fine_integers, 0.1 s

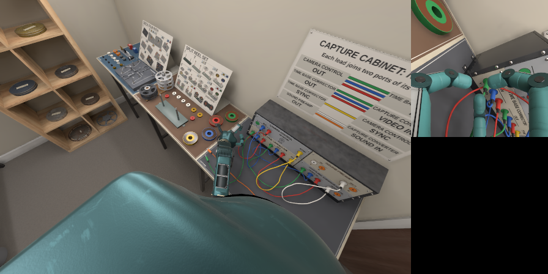R 561 233 941, 96 -6 -27, 10 -85 51, 27, tips 0 -22 137, 19 11 136, -19 11 137. Base. Camera 83 49 1614, 40 37 -84, 68 -73 0
56104,23326,94068,21805,5582,16164,2690,0,-2152,13683,1878,1084,13622,-1910,1103,13683,0,0,0

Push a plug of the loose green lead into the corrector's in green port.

54561,24137,95182,19128,8744,16158,2568,0,-2171,13694,1836,1102,13607,-1754,1044,13625,4,0,0
